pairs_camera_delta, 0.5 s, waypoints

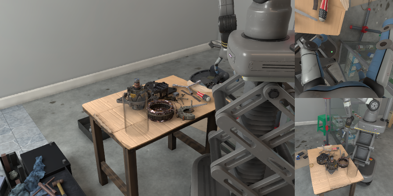R 372 -135 1221, 26 68 68, 96 -24 -13, 102, tips 0 -58 123, 96 0 108, 0 58 123, -96 0 108. Camera 640, -3 -89 -45

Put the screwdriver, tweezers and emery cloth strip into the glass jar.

position x=-38 y=+11 z=+11 rotation rx=-9.0 ry=-29.7 rz=-18.0 grip=-32 thumb thumb_x=+0 thumb_y=+13 thumb_z=+0 index index_x=+0 index_y=+0 index_z=+0 middle middle_x=+0 middle_y=-22 middle_z=-7 ring ring_x=+0 ring_y=+0 ring_z=+0
